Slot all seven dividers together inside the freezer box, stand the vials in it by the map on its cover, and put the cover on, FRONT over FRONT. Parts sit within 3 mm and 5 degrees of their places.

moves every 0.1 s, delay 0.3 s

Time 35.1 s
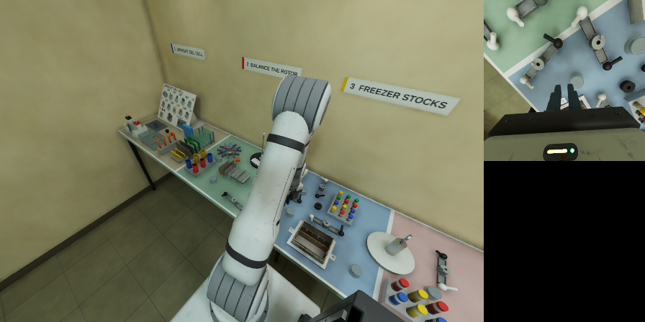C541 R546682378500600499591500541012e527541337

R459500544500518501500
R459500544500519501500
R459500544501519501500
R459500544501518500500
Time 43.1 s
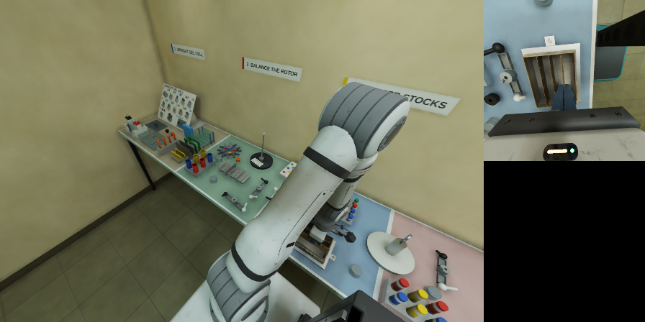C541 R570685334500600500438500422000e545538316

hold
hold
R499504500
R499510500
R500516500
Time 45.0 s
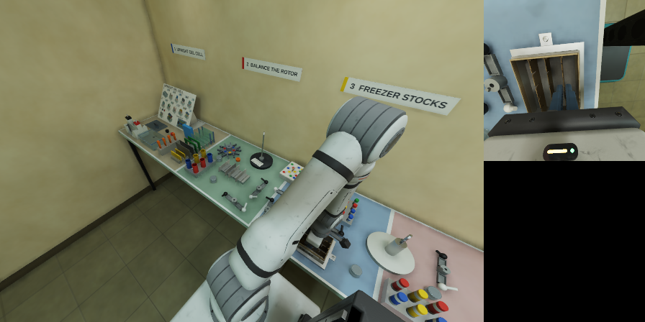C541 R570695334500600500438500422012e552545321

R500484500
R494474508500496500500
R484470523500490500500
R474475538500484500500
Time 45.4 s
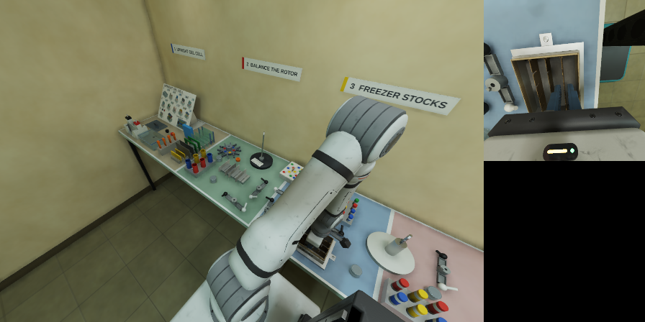C541 R570694334500600500438500422012e552545321

R469486546500481500500
R467495548500479500500
R467499549500479500500
R466500549500479501500
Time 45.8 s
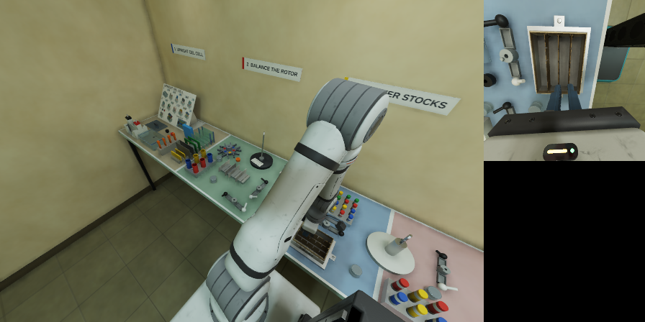C541 R561683347500600500453500412012e538537323

R466501549500479501500
R467501550501479501500
R467500550501479500500
R467499549501479500500
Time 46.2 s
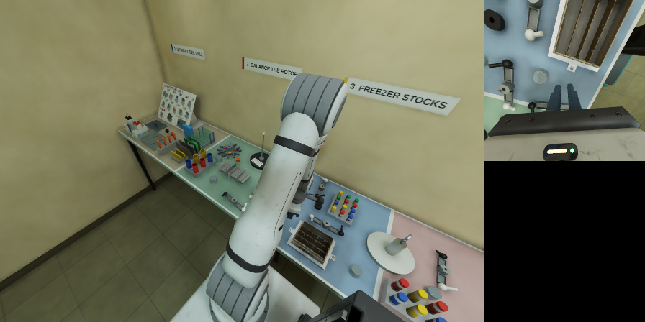C541 R550683363500600499477500403012e531538331

R467500549500479500500
R467500549500479501500
R467500549500479501500
R467500549501479501500
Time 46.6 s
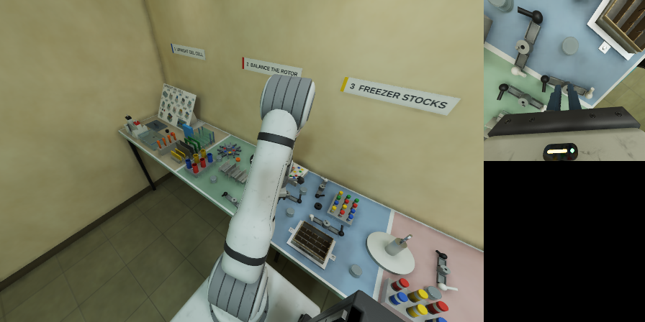C541 R536683383501600500506500400012e521541340

R467500549501479500500
R467500549500479500500
R467499549500479500500
R467500549500479501500
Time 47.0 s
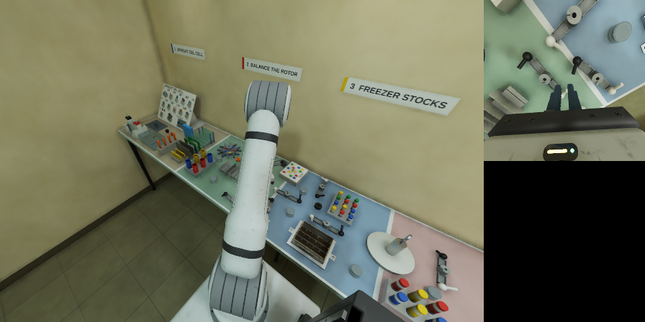C541 R523683402500600500535500406012e513547349

R467500549501479501500
R469503547501480500500
R471507543501481500500
R478512533500485500500
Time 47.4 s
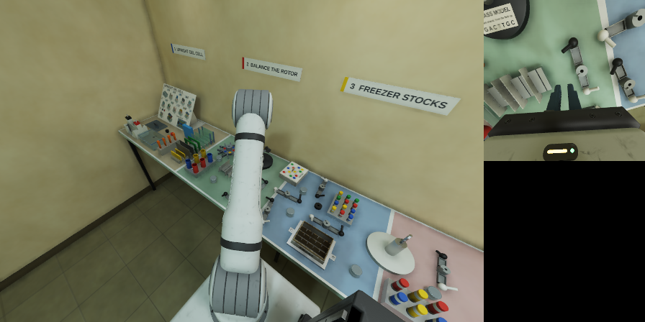C541 R510683422500600499560499420012e505554358

R486514520500491500500
R495512509
R498506502501499501500
hold
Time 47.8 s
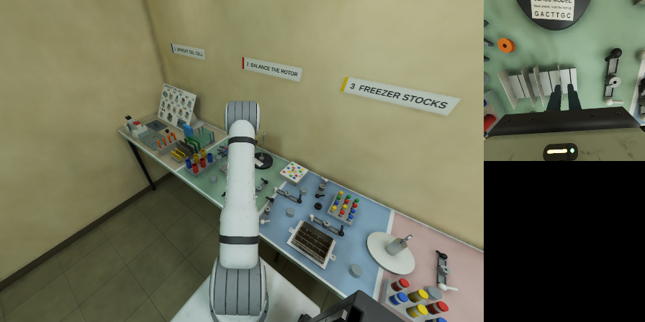C541 R499686437500600499578499437012e499565366

hold
hold
hold
R500506500
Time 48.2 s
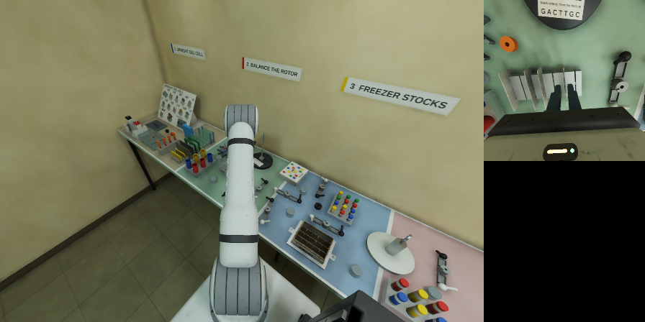C541 R498689439500600500579500438012e498568368

R500512500
R500516500
R500514500
R500509500
hold
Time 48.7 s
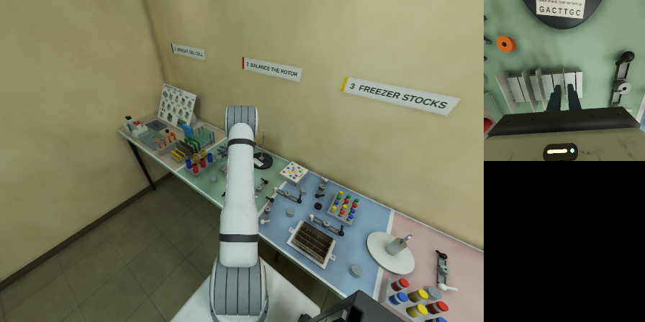C541 R498692439500600500579500438012e498570369

hold
hold
R500499499500500500488
hold
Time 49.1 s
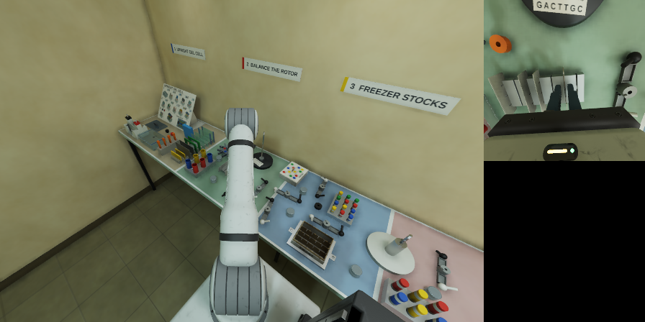C541 R498695439500600500579500438012e498572371

hold
R500500500
R500499500
R500490500
R500478500
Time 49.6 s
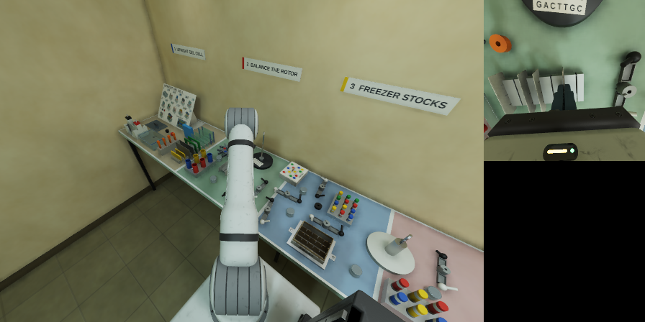C541 R498695438500600500579500438001e498572370

R501461499
R503451496
R514457482
R526472467
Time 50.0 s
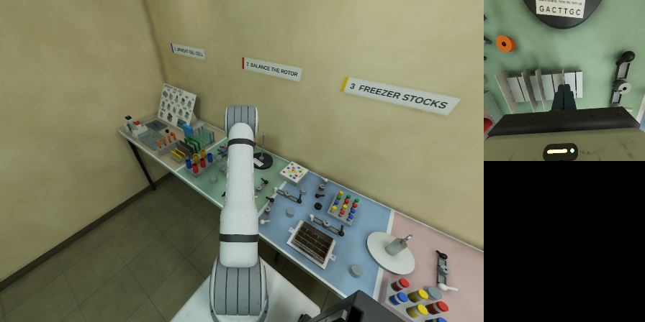C541 R498689438500600500579500438000e498569369

R536487457
R537495454
R537499453
R537500453
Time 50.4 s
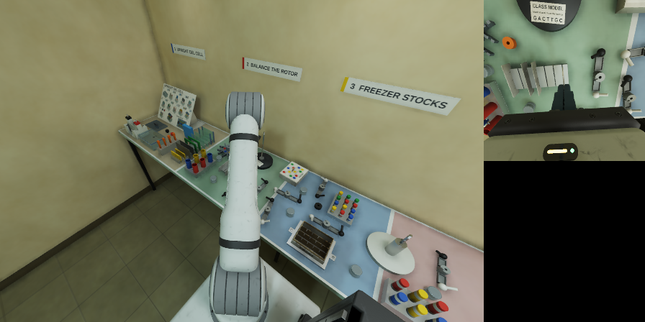C541 R507674428499600501579501438000e502553358

R538500453
R538500453
R537500454
R537500454
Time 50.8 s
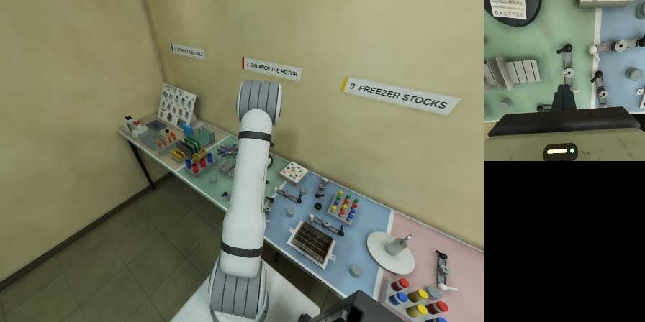C541 R520674412499600501579501438000e508547351

R537500454
R537500454
R537500453
R537500453
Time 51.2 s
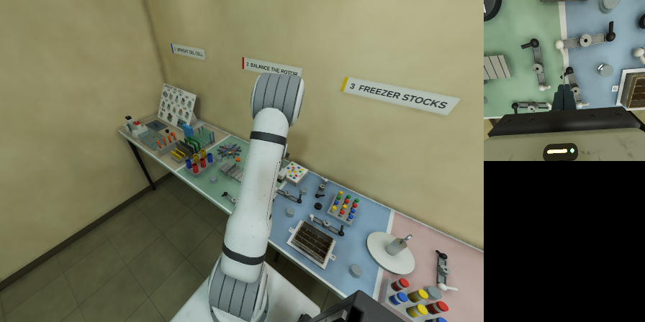C541 R535674393499600500579501438000e516541341

R538500453
R537500454
R537500454
R537500454
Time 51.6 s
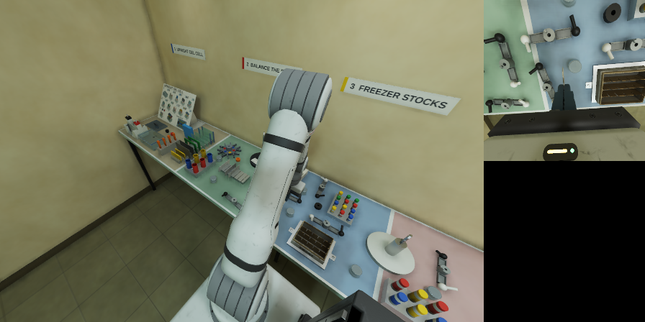C541 R550674374499600501579501438000e524536332

R538501453
R537504455499501499500
R533512459
R528519466
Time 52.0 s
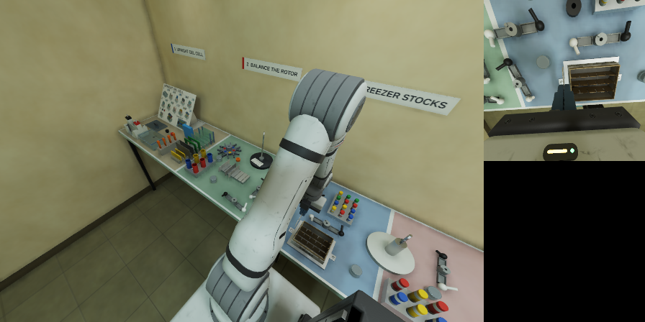C541 R565674356499600501579501438000e533534323

R518521479
R509518491
R502511498
hold
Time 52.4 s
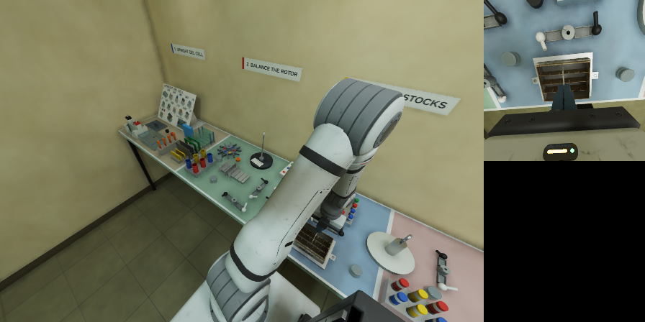C541 R577679341500600500578500438000e542536316

hold
hold
hold
R500503501
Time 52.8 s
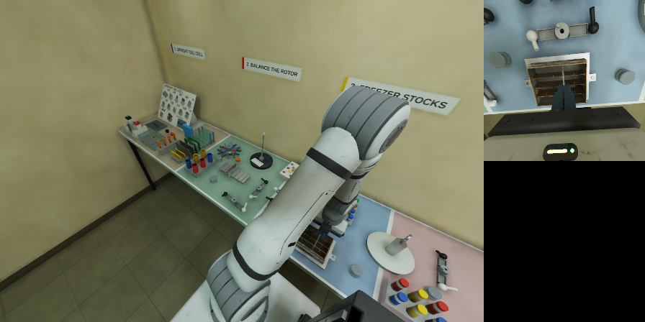C541 R578683339500600500578500438000e547539317

R500506501
R500510501
R500512500
R500514500
R500514500
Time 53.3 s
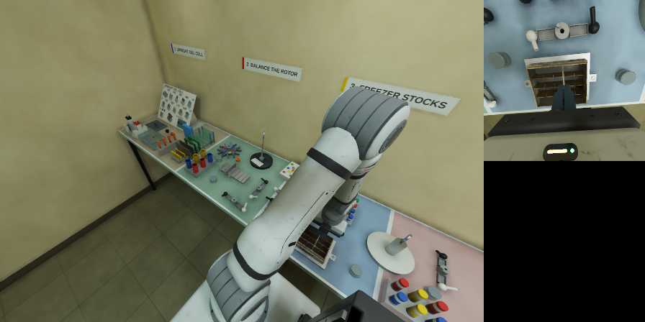C541 R578684340500600500578500438000e547540318

R500514500
R499513500
R500513500
R500511500
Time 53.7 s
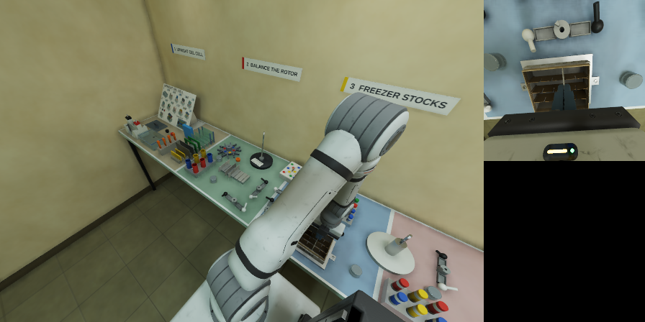C541 R578689340500600500578500438000e551544320

R500507500
hold
hold
R500502500500500500512
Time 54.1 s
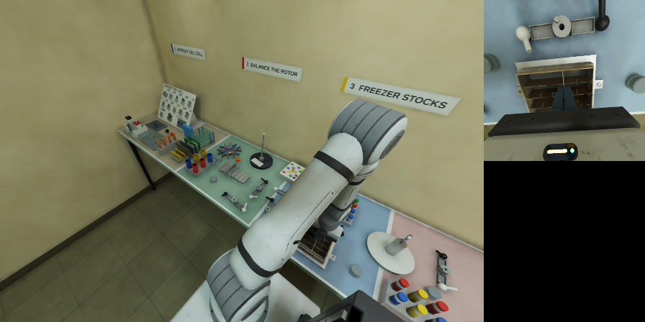C541 R578695340500600500578500438000e554547322

hold
hold
hold
hold
hold
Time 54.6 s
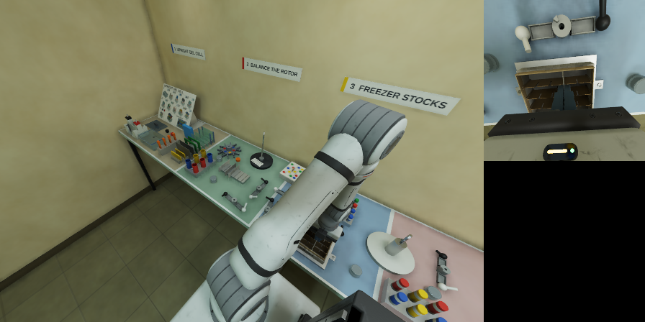C541 R578695340500600500578500438001e554547322

R500494500
R500484500
R494473506
R485466517
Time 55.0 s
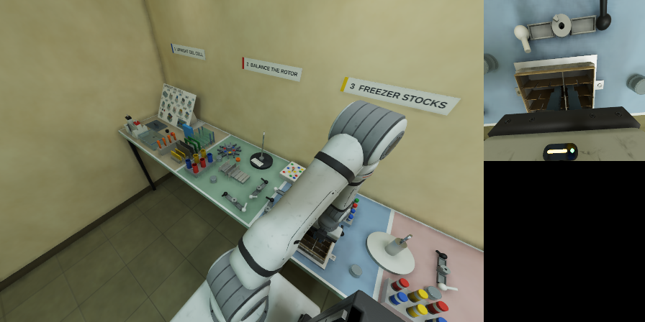C541 R578695340500600500578500438012e555548323

R474470530
R466482540
R462494545
R461499548
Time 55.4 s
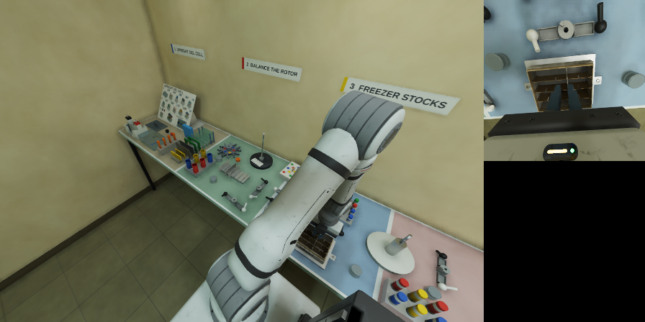C541 R576686342500600500578500438012e547541321

R461500548
R460500547
R461500547
R461500547
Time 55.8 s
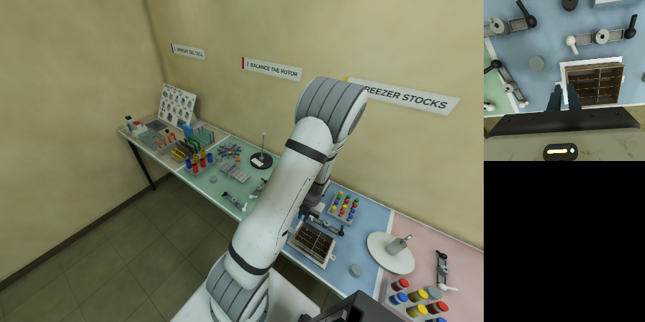C541 R562681359500600499578499438012e535539328

R461500547
R460501547
R460500547501499501500
R461500547
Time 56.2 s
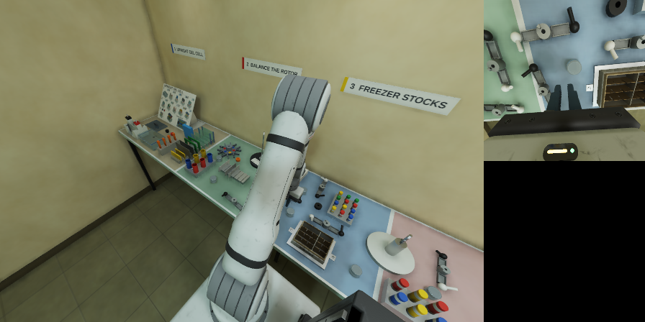C541 R546681378500600499578499438012e525541338

R461500547
R461500547
R461500547
R461499547
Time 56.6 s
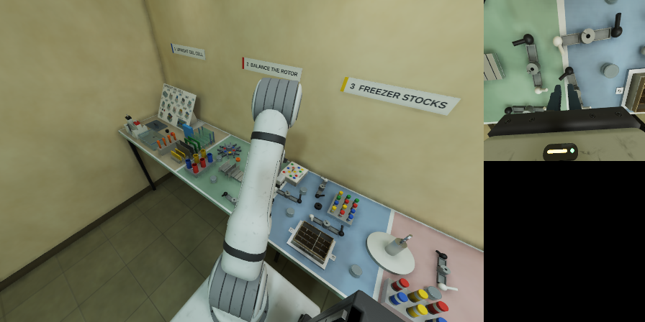C541 R530681396500600500579500438012e516545347

R461500547
R461500547
R461500546
R461500547
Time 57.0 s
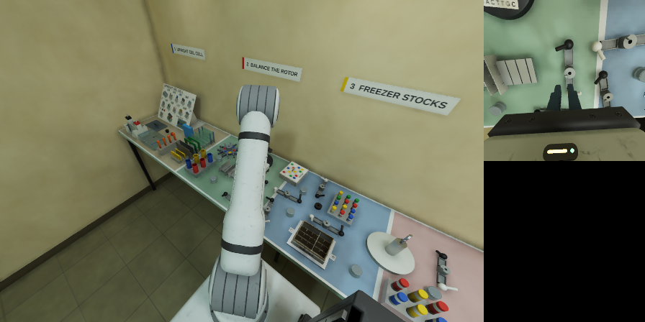C541 R514681415500600499579500438012e507551355

R463504545
R466510541
R474515531
R484516519
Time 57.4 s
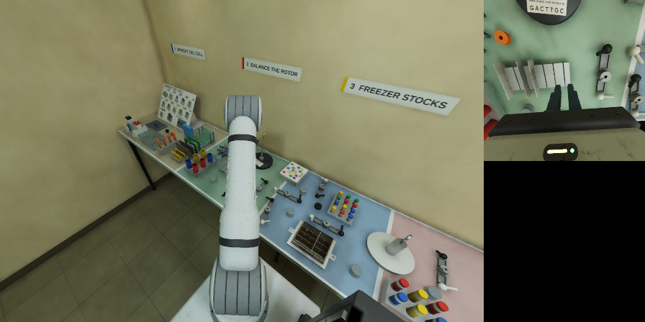C541 R499681434500600500579500438012e498561364

R494513508
hold
hold
hold
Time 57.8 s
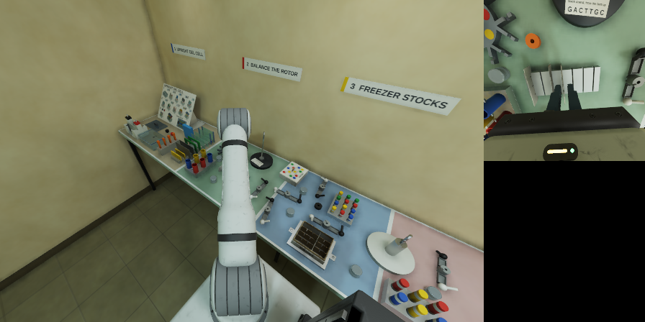C541 R487687447500600499579500438012e492574371

hold
hold
R500507500
R501514500
R501518500
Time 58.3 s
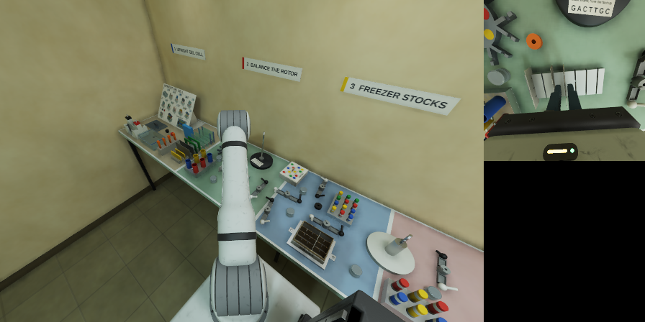C541 R487688447500600500579500438012e492574372

R501515500
R500509500
hold
hold
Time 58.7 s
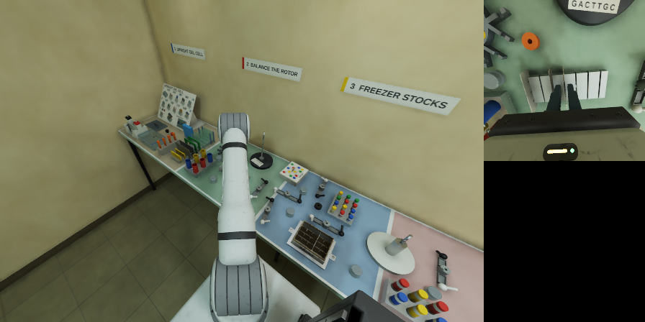C541 R487694447500600500579500438012e492578373

hold
hold
R500500500500500500488
hold
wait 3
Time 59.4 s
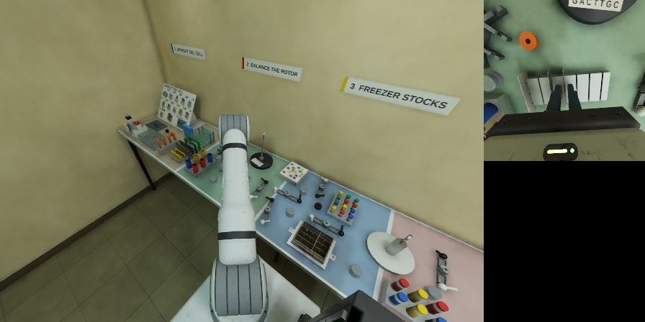C541 R487695447500600500579500438012e492579374

hold
R500498500
R500490500
R500479499
R500463499
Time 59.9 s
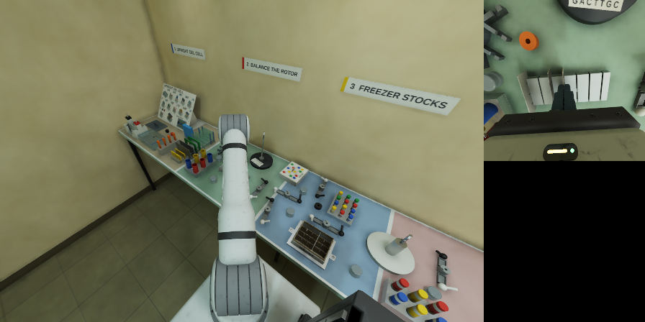C541 R487695447500600500579500438000e492579374

R503452497
R513456485
R524469470
R533484460
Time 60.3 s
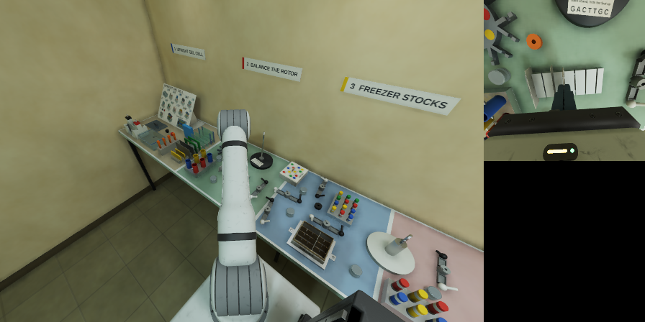C541 R487685447500600500579500438000e492574371

R536493457
R537499455
R537500455
R537500455
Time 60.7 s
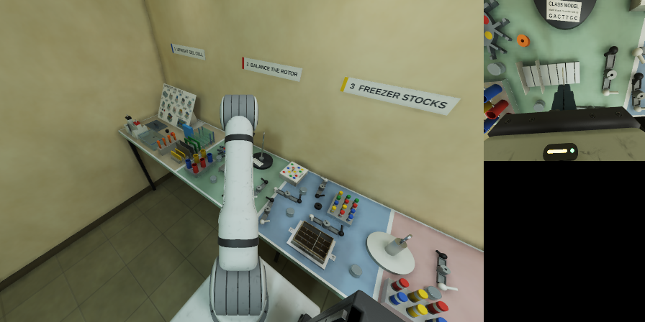C541 R497674435499600500579501438000e496559362

R537500455
R537500455
R537499455
R537500455
